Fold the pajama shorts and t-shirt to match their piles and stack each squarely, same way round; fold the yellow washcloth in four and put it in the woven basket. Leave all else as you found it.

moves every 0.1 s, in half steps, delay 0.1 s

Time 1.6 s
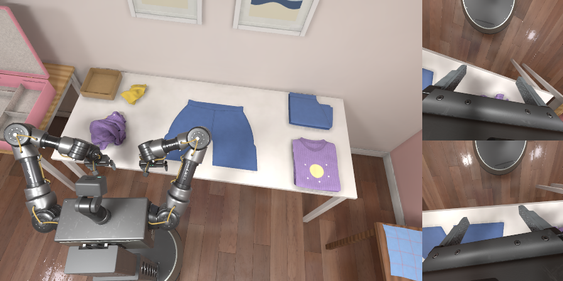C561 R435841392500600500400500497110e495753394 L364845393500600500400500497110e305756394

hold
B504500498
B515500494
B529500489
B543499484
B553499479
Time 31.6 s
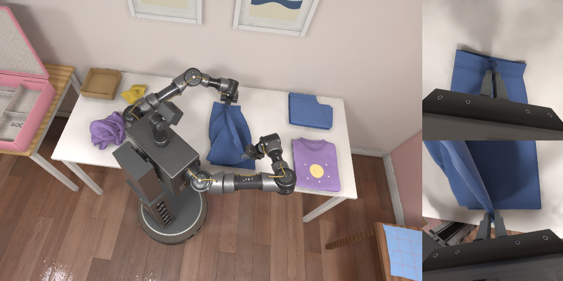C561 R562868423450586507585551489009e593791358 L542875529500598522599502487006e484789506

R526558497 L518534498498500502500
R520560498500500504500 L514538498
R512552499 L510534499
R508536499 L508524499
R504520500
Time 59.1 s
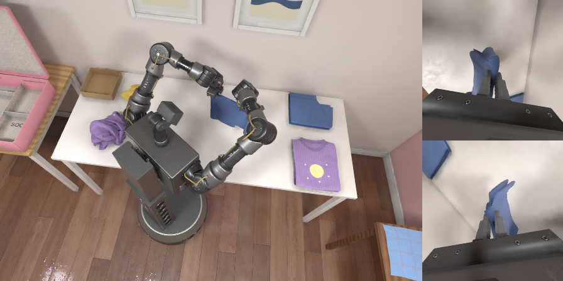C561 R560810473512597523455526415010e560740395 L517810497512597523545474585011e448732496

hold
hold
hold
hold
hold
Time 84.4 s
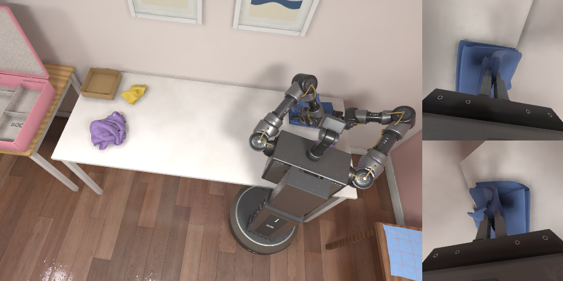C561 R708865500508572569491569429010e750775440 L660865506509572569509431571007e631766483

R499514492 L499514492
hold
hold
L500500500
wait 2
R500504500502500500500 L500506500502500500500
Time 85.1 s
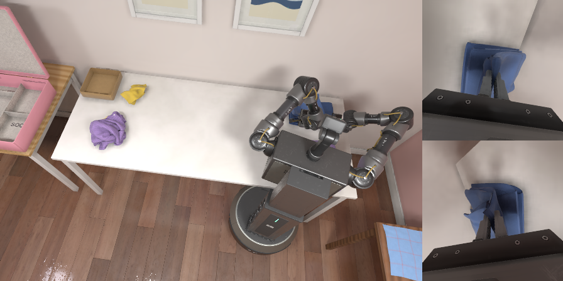C561 R708867499508572569491569429010e750776440 L660867505509572569509431571007e632768483

R500512500 L500512500
R500520498502500500500 L500520498502500500500
R500524498504500500500 L500524498504500500500
R500528498 L500528498
R500528498504502500500e505538507 L500526498504500500500
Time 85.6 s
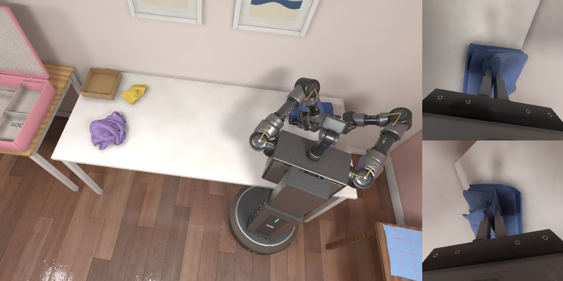C561 R708871498509571570491571430010e751782441 L660872505509570570509429570007e635773482

R500524500e509542505 L500522500
R500518500e508536503 L500518500502500500500
R500510500
L498510500
hold
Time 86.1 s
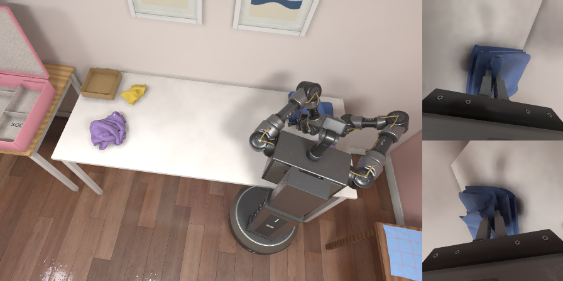C561 R708875498509569571491572431010e753788442 L660875504510569572509427568007e638776481

hold
hold
R500504502500500498518 L498512502496500502521
L496512502
R498502504498498500500 L496512502
L496510504
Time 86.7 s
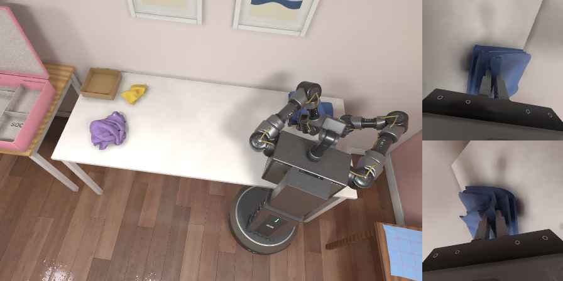C561 R708876498510569572491573432020e752788442 L660875504509569572509428568015e638776481

R500498502
L498506500498500500500
hold
hold
hold
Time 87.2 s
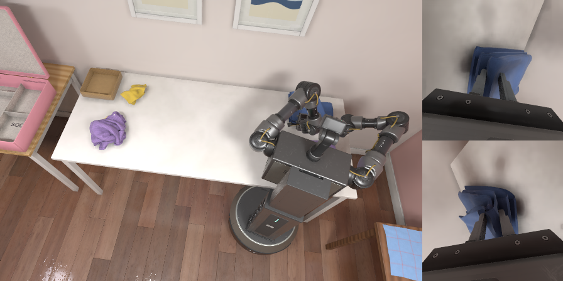C561 R708876498509570571491572431028e753788442 L660876505509570571509428569027e637777482

hold
hold
R498502502
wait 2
R500500502
hold
R500498500
R499494492 L497500492
R498488484498500498500 L496494482496500500500
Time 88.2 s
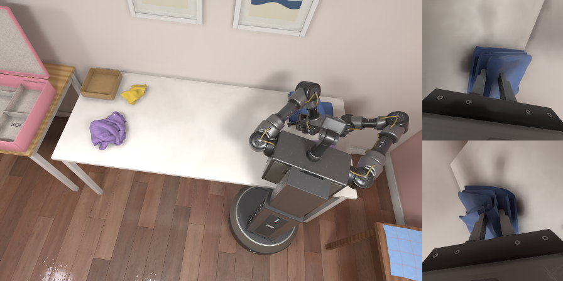C561 R708876498509570571491572431028e753788442 L660876505509570571509428569027e637777482

R496482470496500498500 L496484470
R495474460494502501500 L496474462494498501500e505468477
R497470458492502501500 L493470461492498501500
R500468464490500501500 L492466465488500501500
R503464473482500502500 L489464475482500502500
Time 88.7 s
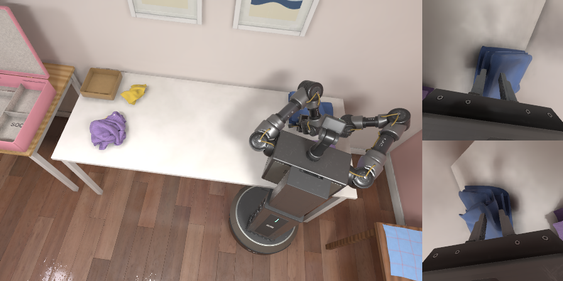C561 R707871491509572569491569429028e750781441 L658872498509572568509431572028e638771478

R508458481476500503500 L488458483476500503500
R508454485472500503500 L486454488474500503500
R511452487472500503500 L486452488474500503500
R509452491476500503500 L487454493476500503500
R512452497478500503500e500452468 L488452499478500503500
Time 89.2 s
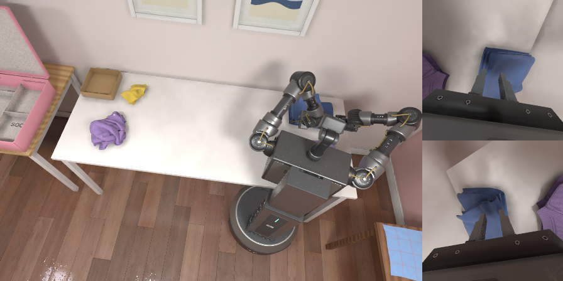C561 R709861486507584554489554417028e753768433 L655861493507584554511446583028e622759485

R512454503480500502500e499458472 L489452507478500503500
R513452509480500502500 L489454509480500502500
R513452509482500502500 L489454511482500502500
R513452509482500502500 L489454511482500504500
R513454507482500502500 L489452511482500502500
